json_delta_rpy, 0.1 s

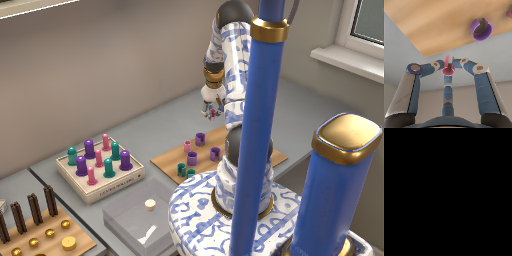R 492 -356 888, 16 -21 -96, 85 53 3, 20, tips 0 -17 145, 17 9 146, -15 9 145. Base. Camera -419 674 1750, 58 -59 -56, -70 -71 2

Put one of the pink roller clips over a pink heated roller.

{"arm": {"position": {"x": 5.9, "y": 27.4, "z": 3.6}, "rotation": {"roll": 1.0, "pitch": 0.2, "yaw": -3.4}, "grip": 0.04}}
